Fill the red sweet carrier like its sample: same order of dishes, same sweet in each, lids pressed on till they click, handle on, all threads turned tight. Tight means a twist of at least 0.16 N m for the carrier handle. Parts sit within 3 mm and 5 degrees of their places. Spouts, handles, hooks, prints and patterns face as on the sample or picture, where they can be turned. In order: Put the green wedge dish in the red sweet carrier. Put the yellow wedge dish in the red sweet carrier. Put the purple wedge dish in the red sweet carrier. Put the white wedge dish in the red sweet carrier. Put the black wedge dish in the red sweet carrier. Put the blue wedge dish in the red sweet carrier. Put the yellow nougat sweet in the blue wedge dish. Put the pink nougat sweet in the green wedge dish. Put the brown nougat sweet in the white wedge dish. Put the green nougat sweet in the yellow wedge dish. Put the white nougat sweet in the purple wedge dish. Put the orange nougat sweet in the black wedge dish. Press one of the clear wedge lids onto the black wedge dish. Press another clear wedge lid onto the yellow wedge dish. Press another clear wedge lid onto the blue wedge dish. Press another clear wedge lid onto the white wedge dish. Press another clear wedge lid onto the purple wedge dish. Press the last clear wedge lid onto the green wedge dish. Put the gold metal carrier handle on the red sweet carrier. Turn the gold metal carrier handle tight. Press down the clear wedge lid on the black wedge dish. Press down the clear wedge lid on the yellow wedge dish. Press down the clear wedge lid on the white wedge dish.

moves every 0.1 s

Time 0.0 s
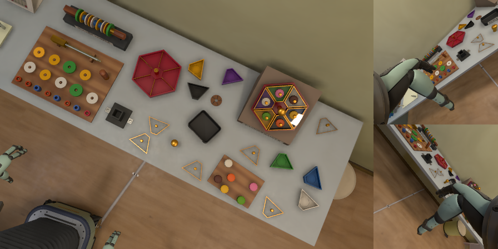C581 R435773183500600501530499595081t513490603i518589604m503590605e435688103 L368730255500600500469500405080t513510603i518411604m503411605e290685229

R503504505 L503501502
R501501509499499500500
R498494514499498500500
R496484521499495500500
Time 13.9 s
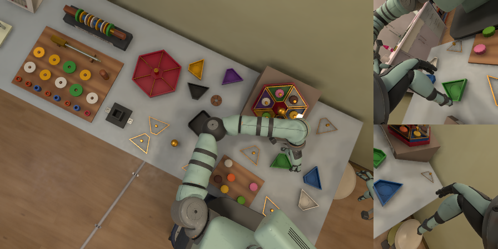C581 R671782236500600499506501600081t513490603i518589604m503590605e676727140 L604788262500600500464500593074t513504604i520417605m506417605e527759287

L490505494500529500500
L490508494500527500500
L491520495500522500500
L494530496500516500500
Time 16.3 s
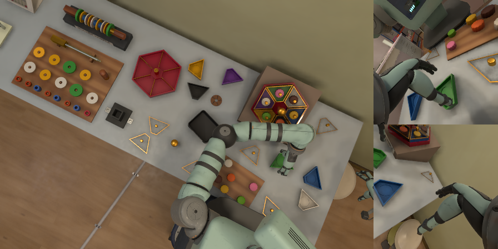C581 R671782236500600499506501600081t513490603i518589604m503590605e676727140 L604803260499600500511501599074t513504604i520417605m506417605e537765282

L516501503
L511502502
L505500501
L500499501
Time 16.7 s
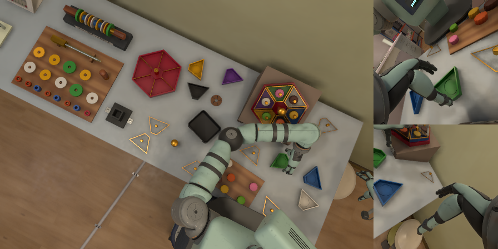C581 R671782236500600499506501600081t513490603i518589604m503590605e676727140 L608804261500600500511500599074t513504604i520417605m506417605e542764279

hold
hold
hold
L499503499
L499509499
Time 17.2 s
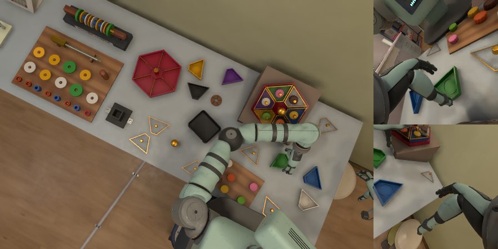C581 R671782236500600499506501600081t513490603i518589604m503590605e676727140 L608805261500600500511500599074t513504604i520417605m506417605e542765279

L499514499
L498518499
L498516499
L499511500
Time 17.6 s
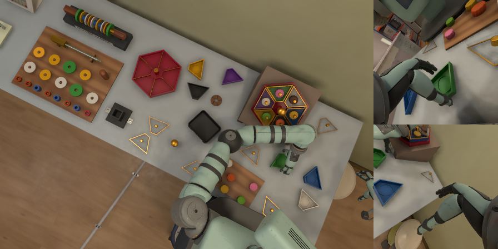C581 R671782236500600499506501600081t513490603i518589604m503590605e676727140 L608812261500600500511500599074t513504604i520417605m506417605e542769277

L499505500
hold
hold
Lt500497500i500504500m500502500
Lt500495500i500506500m500505500
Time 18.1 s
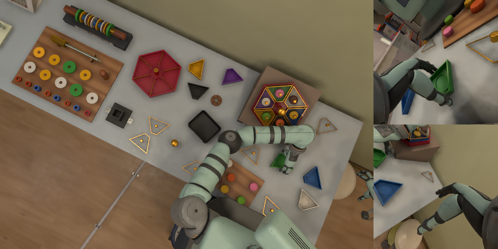C581 R671782236500600499506501600081t513490603i518589604m503590605e676727140 L608814261500600500511500599073t513504605i520418605m506418605e542770277

Lt500495500i500506500
Lt500495500i500506500m500505500
Lt500495500i500506500m500505500
Lt499500500i500501500m500505500
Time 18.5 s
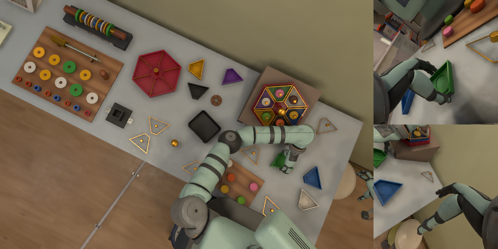C581 R671782236500600499506501600081t513490603i518589604m503590605e676727140 L608814261500600500511500599062t513499604i520425605m505424605e542770277

Lt500499500i500502500m500500499
Lt500492501i500505501m500502500
Lt501484500i500508500m500505499
Lt501480499i500509500m500508499
Li499510500
hold
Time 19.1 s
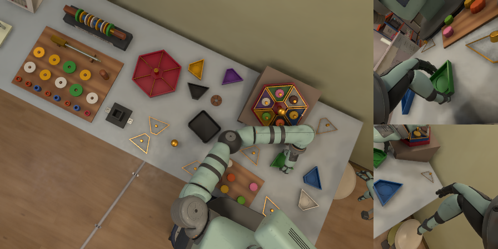C581 R671782236500600499506501600081t513490603i518589604m503590605e676727140 L608814261500600500511500599060t513497604i520425605m506425605e542770277

hold
L498490499t501483500
L498480499
L498467500
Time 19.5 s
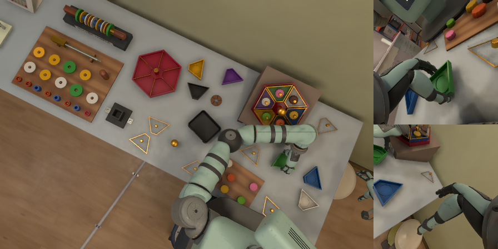C581 R671782236500600499506501600081t513490603i518589604m503590605e676727140 L608808261500600500511500599060t513498605i520425605m506425605e542768278

L495456502500498500500
L483455508499490500500
L469463516499481500500
L458478523500475500500e445501521
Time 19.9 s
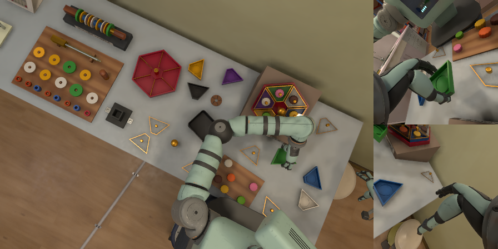C581 R671782236500600499506501600081t513490603i518589604m503590605e676727140 L599791267501600501491499600060t513498605i520425605m506425605e532759285

L453493526500471500500e436510516
L451499527499470500500
L451499527499470500500
L452499527499470501500
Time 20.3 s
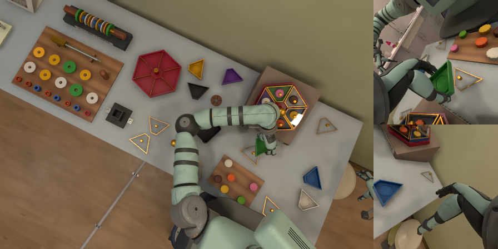C581 R671782236500600499506501600081t513490603i518589604m503590605e676727140 L578791279501600500448500585060t513498605i520425605m506425605e502762291

L452499527499470501500
L452499526500470500500
L452499526500470500500
L452499527499471500500
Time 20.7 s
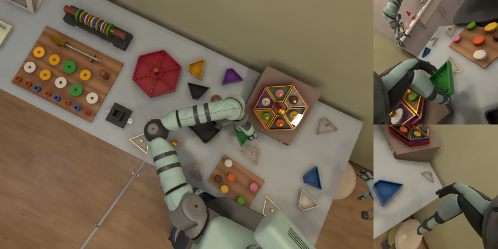C581 R671782236500600499506501600081t513490603i518589604m503590605e676727140 L558791291501600500415501553060t513498605i520425605m506425605e474760285

L452499527500471501500
L454499528500470501500
L456499529500470500500
L457499531500471500500
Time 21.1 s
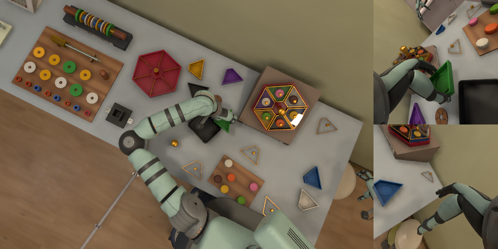C581 R671782236500600499506501600081t513490603i518589604m503590605e676727140 L538791305501600500400501509060t513498605i520425605m506425605e453752274

L457499533500471501500
L458498534500470501500
L460498535501470500500
L460499536501470500500
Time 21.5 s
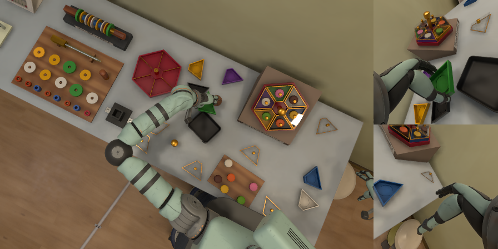C581 R671782236500600499506501600081t513490603i518589604m503590605e677727140 L520791321501600500407501464060t513498605i520425605m506425605e444742265

L460499537500470501500
L461499537500470501500
L461499536500470501500
L461499536500470500500
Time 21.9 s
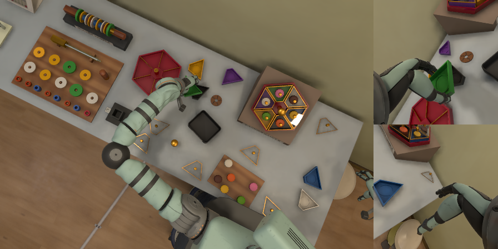C581 R671782236500600499506501600081t513490603i518589604m503590605e677727140 L502791338500600499432499426060t513498605i520425605m506425605e443738262

L461499537501470500500
L461499537501470501500
L461499536500470501500
L461499536500470501500
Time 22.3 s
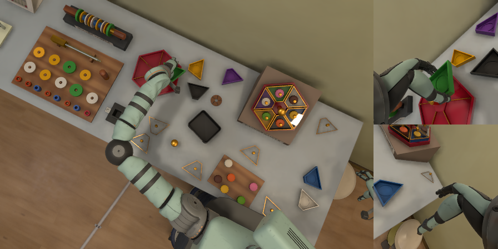C581 R671782236500600499506501600081t513490603i518589604m503590605e677727140 L485791354501600499472499404060t513498605i520425605m506425605e445741265

L462499537501470501500
L462500537501469501500
L464503536500470501500
L471516528500476501500
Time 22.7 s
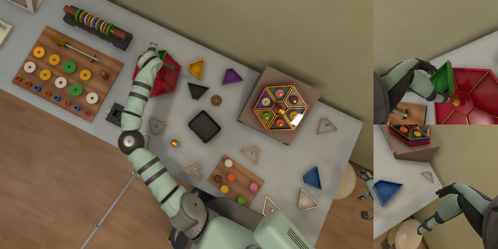C581 R671782236500600499506501600081t513490603i518589604m503590605e677727140 L468792371501600499517499401060t513498605i520425605m506425605e454748274

L481528520501483501500
L491527510501491501500
L499520502
L502510499
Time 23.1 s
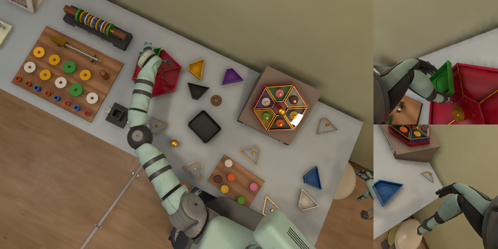C581 R671782236500600499506501600081t513490603i518589604m503590605e676727140 L464803375501600500528499404060t513498605i520425605m506425605e460755279

hold
hold
hold
hold
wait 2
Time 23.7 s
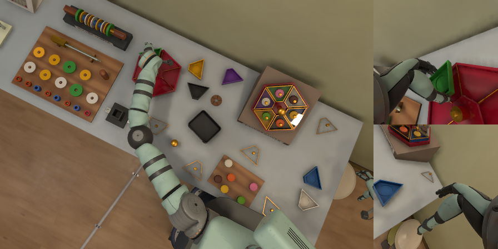C581 R671782236500600499506501600081t513490603i518589604m503590605e676727140 L464803375500600500528500404060t513498605i520425605m506425605e460755279

hold
L501498497
hold
L501498498t502482499m499507500
hold
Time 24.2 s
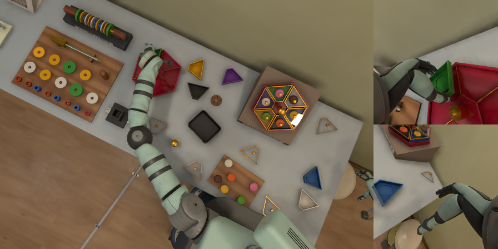C581 R671782236500600499506501600081t513490603i518589604m503590605e676727140 L464803375500600500528500404060t513498605i520425605m505425605e460755278

hold
L501502499
L501506499
L501509499500499499500
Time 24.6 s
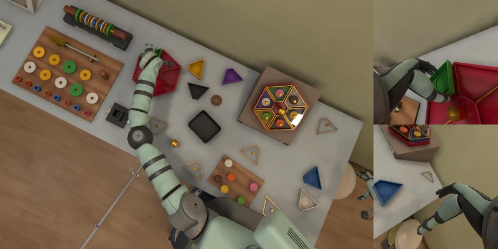C581 R671782236500600499506501600081t513490603i518589604m503590605e676727140 L465805375500600500528500404060t514497605i520425605m505425605e460756279

L501510499
L500508498500500500500
L500506498
L500503498
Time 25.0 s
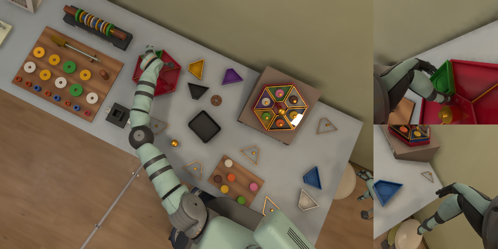C581 R671782236500600499506501600081t513490603i518589604m503590605e676727140 L465810375501600499528499404060t514497604i520425605m505425605e461758279

hold
L500499499t500483500
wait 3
L500498499t500487500i500507500m500505500
Lt500495500i500502500m500502500
Lt500501500i500499500m500499500
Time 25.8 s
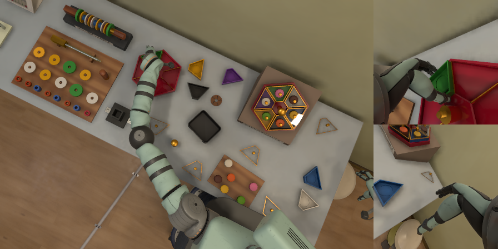C581 R671782236500600499506501600081t513490603i518589604m503590605e677727140 L465810375501600500528499404062t513499604i520424605m505424605e461758279

Lt500501500i500499500m500499500
Lt500502500i500498500m500498500
Li500498500m500498500
L500497498
L500491498i500498500m500498500
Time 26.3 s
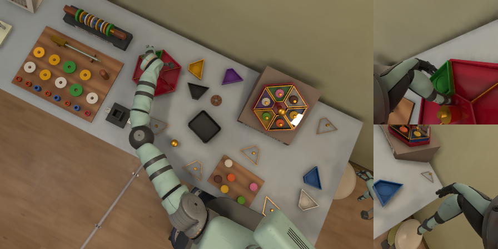C581 R671782236500600499506501600081t513490603i518589604m503590605e676727140 L465809375501600499528499404066t513501604i520422605m505422605e461758279

L500483499
L501471499
L504462498501498500500
L516463495501489500500e502482503
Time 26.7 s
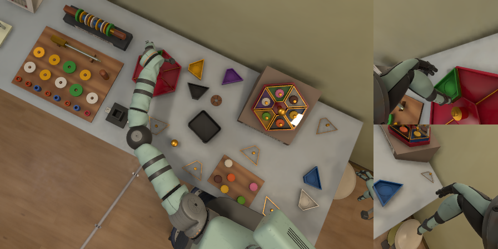C581 R671782236500600499506501600081t513490603i518589604m503590605e676727140 L467797374501600500532500405067t513501604i520421605m505421605e460753278

L528469493500481500500t500502500i500497500m500497500
L536481492500476500500t500503500i500496500
L540493492500473501500i500497500
L541498492499472500500
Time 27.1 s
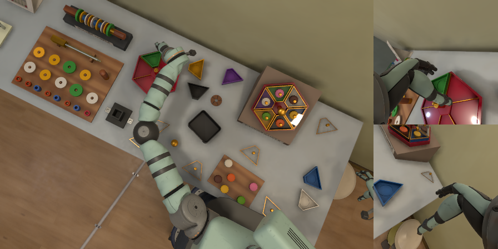C581 R671782236500600499506501600081t513490603i518589604m503590605e677727140 L483791371500600500564500424073t513504604i520417605m505418605e466750283

L541499492499473500500
L541499491500473500500
L541498491500472500500
L540501491500472501500
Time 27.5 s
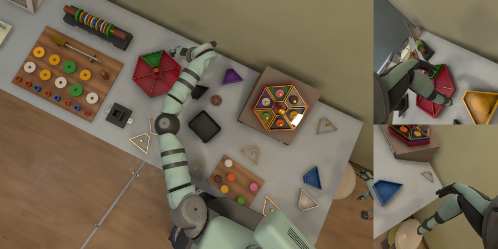C581 R671782236500600499506501600081t513490603i518589604m503590605e676727140 L501791368501600500590500457074t513504604i520417605m505418605e484751290

L539506491500474501500
L530518493500480500500
L518528494500487500500
L508526496500493500500
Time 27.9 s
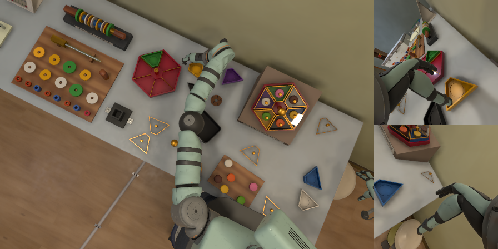C581 R671782236500600499506501600081t513490603i518589604m503590605e676727140 L513800366500600500598500482074t513504604i520417605m505418605e505754292

L501518497
L498508497
hold
hold
hold
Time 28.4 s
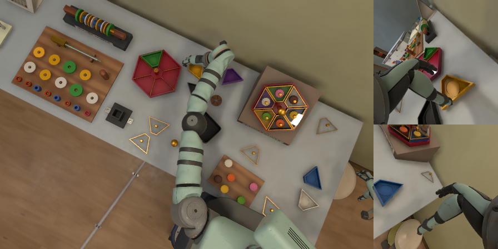C581 R671782236500600499506501600081t513490603i518589604m503590605e676727140 L513804366500600500599500483074t513504604i520417605m505418605e508756291

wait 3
L498499497
hold
hold
L499498497
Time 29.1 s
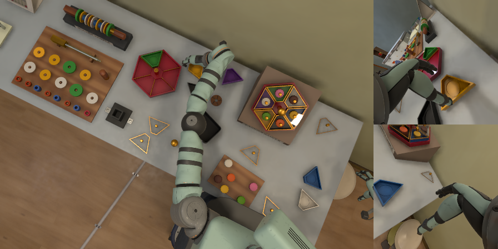C581 R671782236500600499506501600081t513490603i518589604m503590605e676727140 L512804366500600500599500483074t513504604i520417605m505418605e508756291

hold
L499499497
L500503498500500501500
L500508498
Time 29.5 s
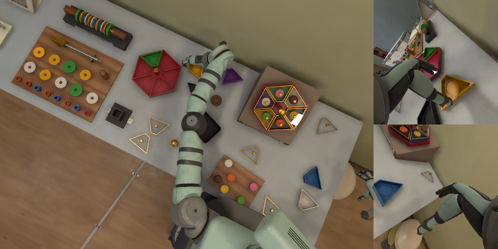C581 R671782236500600499506501600081t513490603i518589604m503590605e676727140 L513805366499600500599501483074t513504604i520417605m505418605e509756291

L501514498500499502500
L501518499
L500515497501500501500
L499509496501500501500e513505497
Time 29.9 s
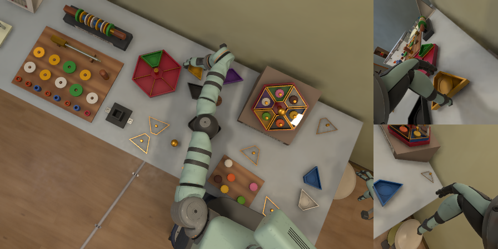C581 R671782236500600499506501600081t513490603i518589604m503590605e676727140 L513812366497600500599503484074t513504604i520417605m505418605e519758290

L498504496e509503498
hold
hold
L498499496t500497500i500503500m500502500
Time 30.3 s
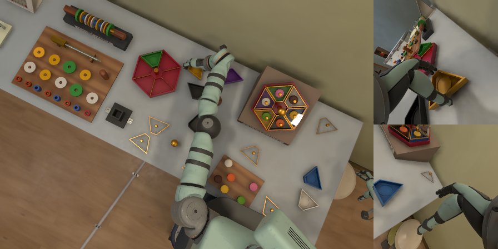C581 R671782236500600499506501600081t513490603i518589604m503590605e676727140 L513814366497600500599503484074t513504604i520417605m505418605e521758289

Lt500494500i500505500m500505500
Li500505500
Lt500495500i500505500m500505500
Lt500495500i500505500m500505500
Lt500499500i500501500m501500500
Lt500492501i500503501m500502500
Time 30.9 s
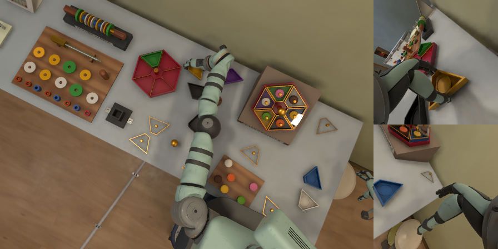C581 R671782236500600499506501600081t513490603i518589604m503590605e676727140 L513814366497600500599503484063t513499604i520423605m505423605e521759289

Lt500485500i500505500m500505499
Lt501481499i500509500m500508499
Lt501483499
Lt501483499i499510500m500509499
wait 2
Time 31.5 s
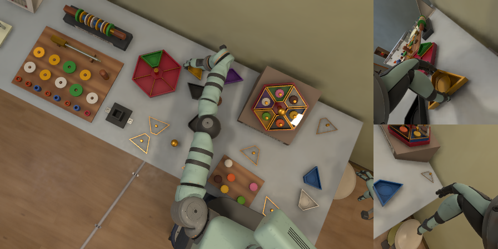C581 R671782236500600499506501600081t513490603i518589604m503590605e676727140 L513814366497600500599503484060t513496605i520424605m505424605e521759289

L499489497e493498502
L499480498e485494504
L498466497e475490506
L496456496500502500500
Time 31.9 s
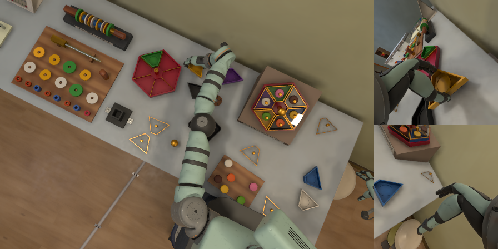C581 R671782236500600499506501600081t513490603i518589604m503590605e676727140 L513806367497600500599504484060t513496605i520424605m505424605e514756291

L490457494500510499500
L483464492499518499500
L476477490499524499500
L473490490499528499500
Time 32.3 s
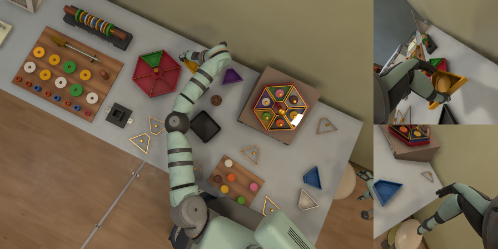C581 R671782236500600499506501600081t513490603i518589604m503590605e676727140 L507791364497600501592503460060t513496605i520424605m505424605e489754291

L473497490499530499500
L473499490499531499500
L473499490499531499500
L473499491499530498500
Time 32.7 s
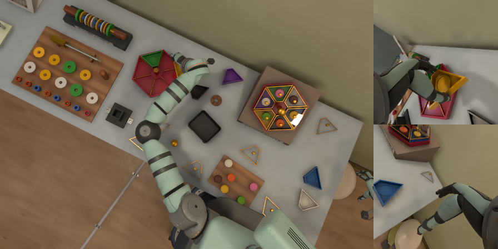C581 R671782236500600499506501600081t513490603i518589604m503590605e676727140 L495791360498600501564502423060t513496605i520424605m505424605e465752282

L473499491499530499500e462486474
L472498491499531499500
L473498491500531499500
L473498491500530499500
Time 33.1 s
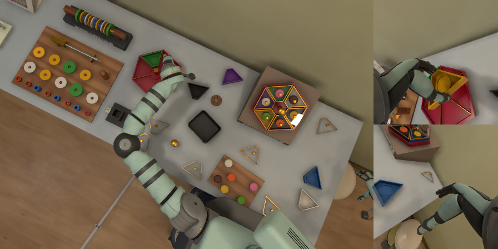C581 R671782236500600499506501600081t513490603i518589604m503590605e676727140 L483791356499600500523500403060t513496605i520424605m505424605e449745270

L473498491500530499500
L473498491501531500500
L472498491501530500500
L472498492501530499500
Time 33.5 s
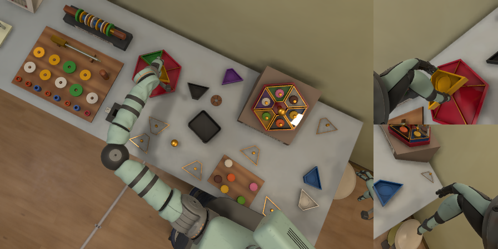C581 R671782236500600499506501600081t513490603i518589604m503590605e677727140 L472791353500600501477501403060t513496605i520424605m505424605e442737261

L473499492501530499500
L473500491501530500500
L478511491501526500500
L484526492501520499500
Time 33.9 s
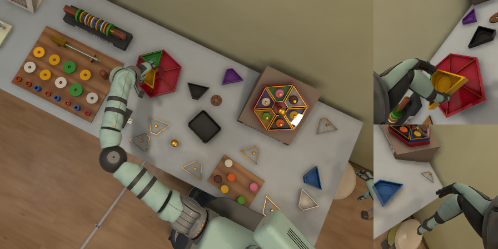C581 R671782236500600499506501600081t513490603i518589604m503590605e677728140 L460793350501600502438503421060t513496605i520424605m505424605e440742260

L490528495500512500500
L496521498
L500511498500501500500
hold
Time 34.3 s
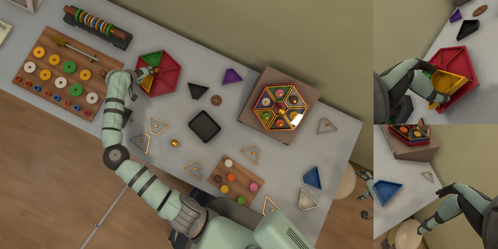C581 R671782236500600499506501600081t513490603i518589604m503590605e677727140 L458803349502600502430503429060t513496605i520424605m505424605e441750261

L501498498
hold
hold
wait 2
L501497499
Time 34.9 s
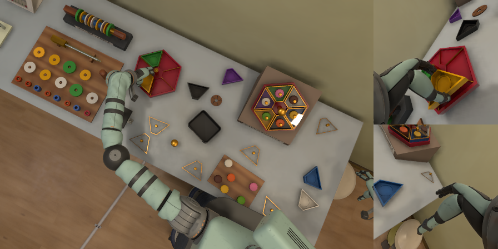C581 R671782236500600499506501600081t513490603i518589604m503590605e677727140 L458803349502600502430503429060t513496605i520424605m505424605e441750261

L501497500
hold
hold
hold
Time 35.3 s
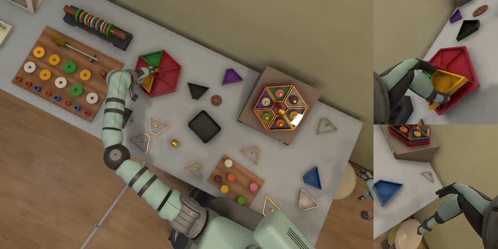C581 R671782236500600499506501600081t513490603i518589604m503590605e677727140 L458803349502600502430503429060t513496605i520424605m505424605e441751261

L500503499
L500507499
L501509499
L500510499
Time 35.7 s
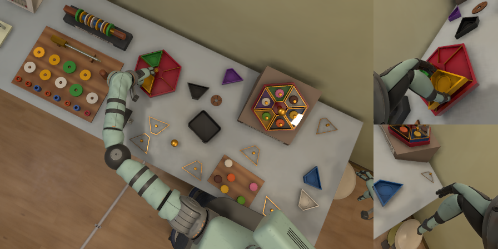C581 R671782236500600499506501600081t513490603i518589604m503590605e677727140 L458807350502600502430503429060t513497605i520424605m505424605e442753262

L500509498
L500507498500500501500
L501503498
L501500499
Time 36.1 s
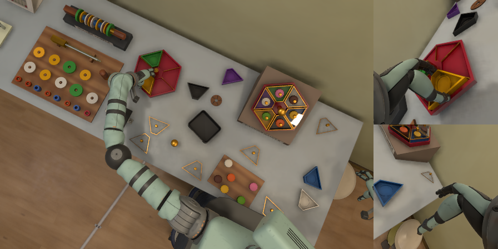C581 R671782236500600499506501600081t513490603i518589604m503590605e677727140 L458810349502600502430503428060t513497604i520424605m505424605e442755262

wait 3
L501498499500500500500t501487500i500506501m500506500
Lt500496500i500502500m500502500
Lt500501500i500499500m500499500
Lt500501500i500499500m500498500
Lt500501500i500498500m500497500
Lt500502500i500497500m500497500
Lm500497500
Lm500496499
L501497499
